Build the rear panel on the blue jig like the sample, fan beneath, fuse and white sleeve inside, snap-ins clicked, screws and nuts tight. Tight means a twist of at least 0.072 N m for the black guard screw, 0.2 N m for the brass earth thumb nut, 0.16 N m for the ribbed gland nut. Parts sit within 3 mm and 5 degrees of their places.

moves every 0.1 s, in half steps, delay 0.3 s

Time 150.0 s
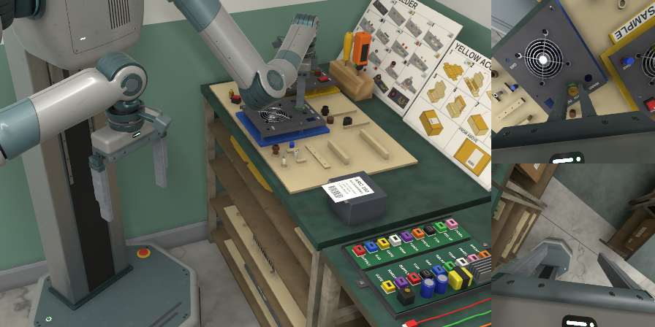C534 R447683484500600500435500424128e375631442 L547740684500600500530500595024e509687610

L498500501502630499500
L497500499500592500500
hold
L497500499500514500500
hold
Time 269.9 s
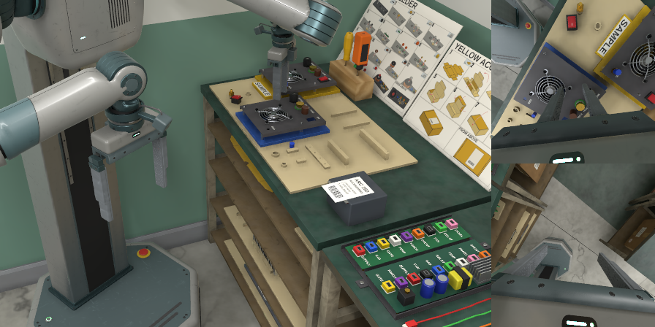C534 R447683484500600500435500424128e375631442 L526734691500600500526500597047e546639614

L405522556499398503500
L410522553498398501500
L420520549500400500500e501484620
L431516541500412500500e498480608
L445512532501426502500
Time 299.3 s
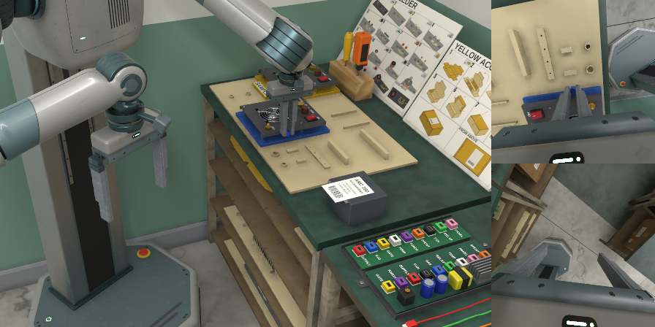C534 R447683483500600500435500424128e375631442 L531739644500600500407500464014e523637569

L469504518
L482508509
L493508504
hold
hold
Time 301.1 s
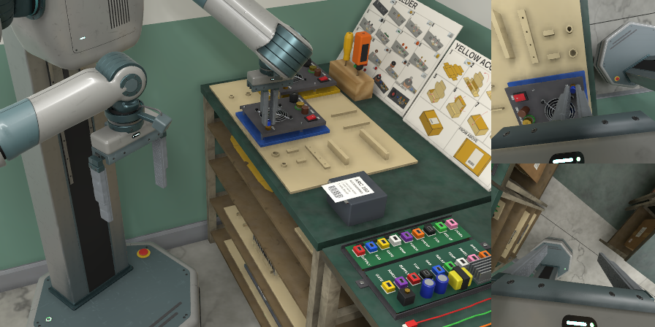C534 R447683483500600500435500424128e375631442 L520738651500600500407500464014e523643572

L499504503
L499506503
hold
L499500503
hold
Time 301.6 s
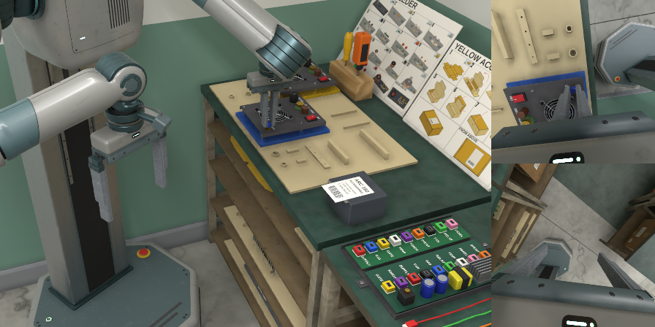C534 R447683483500600500435500424128e375631442 L520739651500600500407500464014e522643572

hold
hold
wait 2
L498506501
L498512501
L498518501
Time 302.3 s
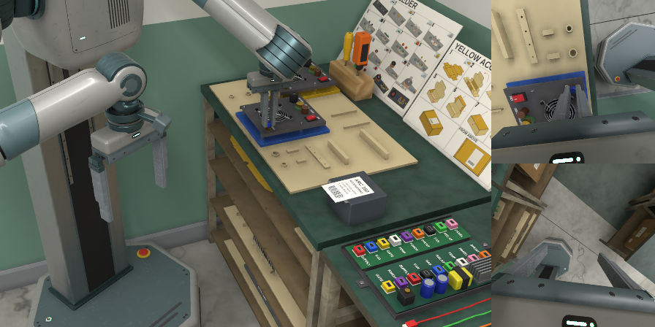C534 R447683483500600500435500424128e375631442 L520739651500600500407500464014e523643572

L498524501
hold
L501524502
hold
hold
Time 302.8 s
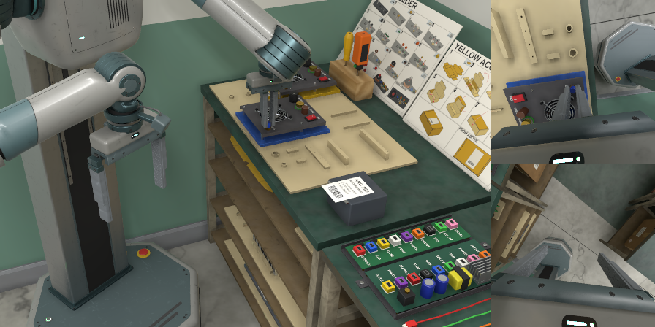C534 R447683483500600500435500424128e375631443 L520739651500600500407501464014e522643572

hold
hold
L500514500
L500506500
L500502500
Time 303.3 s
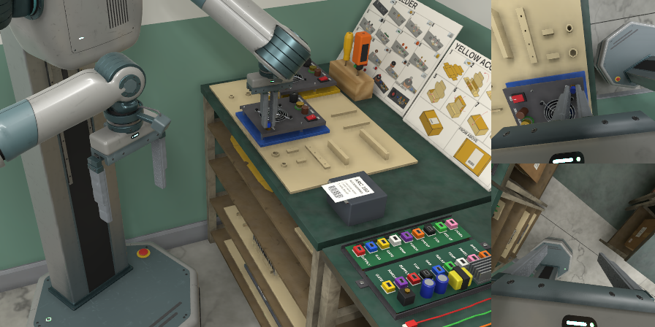C534 R447683483500600500435500424128e375631443 L520740651500600500407500464014e522643572

L500500500500500500510
L501500502499500498509
hold
hold
L497496502
L497484502
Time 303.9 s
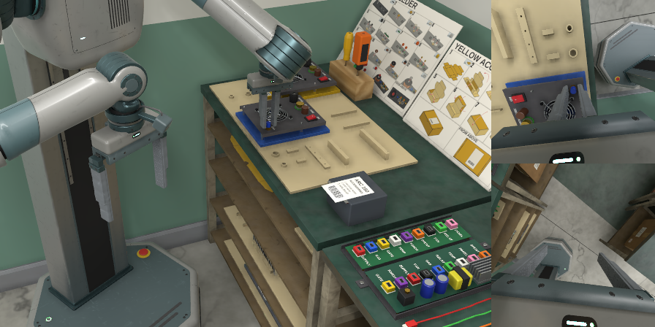C534 R447683483500600500435500424128e375631442 L520740651500600500407500464023e522643572

L501466504500502500540
L513448515500508500540
L530440530500516500523
L555440557500530500500
L576446577498540501500
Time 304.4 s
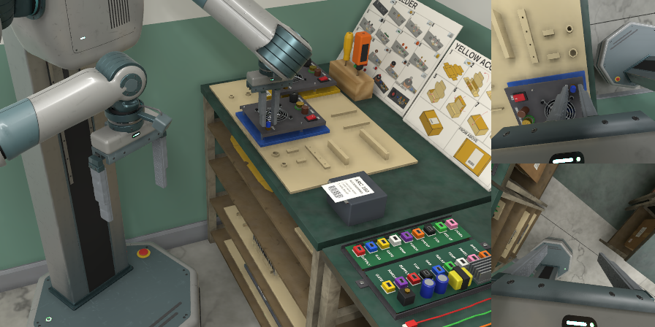C534 R447683483500600500435500424128e375631442 L520736651500600500407500464056e524641572

L590450594498546501500
L595452598500548500500
L596452599500548500500
L595450598502548499500
L595450598502548499500
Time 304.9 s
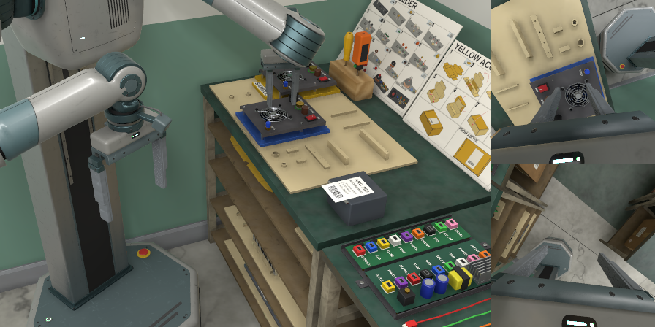C534 R447683483500600500435500424128e375631442 L534724665500600499401500488064e534638585

L595450598501548497500
L595450598499548498500
L594450596499548498500
L594450596502548499500
L594450596501548497500
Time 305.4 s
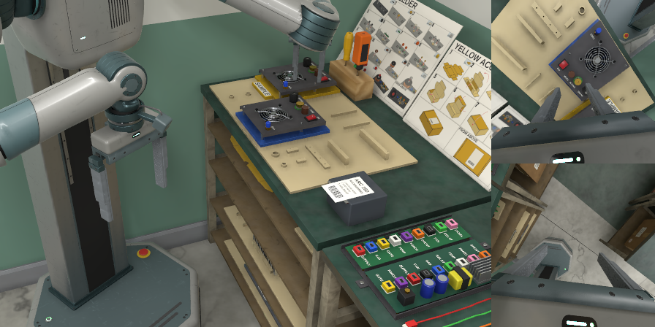C534 R447683483500600500435500424128e375631442 L555714686499600500403500525064e544637605

L594450596501548497500
L594450596501548497500
L596450597501548497500
L595452595501548497500
L590460591501548497500e505460629
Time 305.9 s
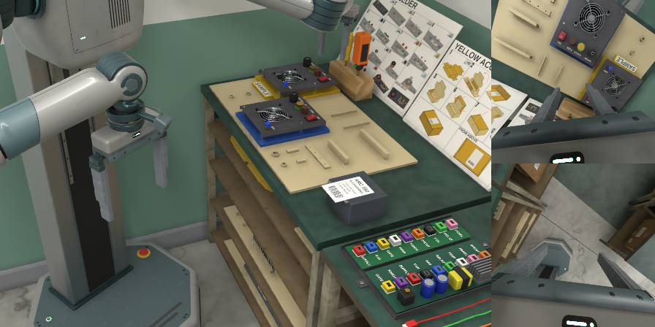C534 R447683484500600500435500424128e375631442 L575703707499600500418499558064e550633629

L583470584501546497500
L571480570499542496500
L557484556499534496500
L539490536499526496500
L524492522501516497500
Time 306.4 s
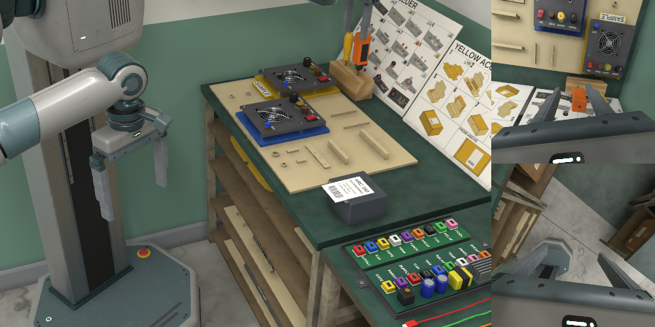C534 R447683484500600500435500424128e375631442 L595695726498600500444499583064e551625657

L511496509501508497500
hold
hold
hold
hold
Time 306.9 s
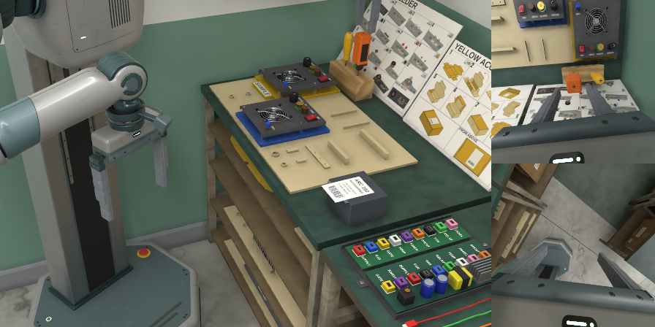C534 R447683484500600500435500424128e374631442 L602694733499600500457500590064e549623668

hold
L496496498
L496494498
hold
hold
hold
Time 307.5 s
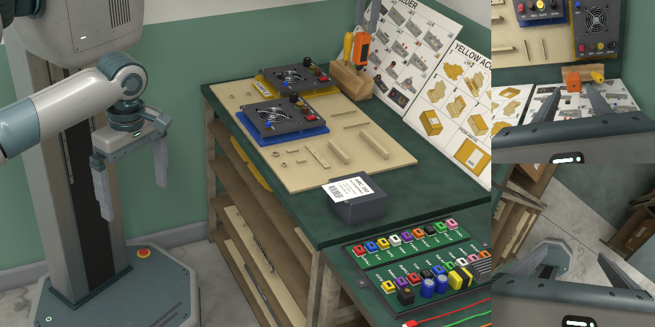C534 R447683484500600500435500424128e375631442 L602694733500600500457500590064e549623668

L494514502500506500500
L491532504500512500500
L489546502
L492552503
L494562499
L497570499
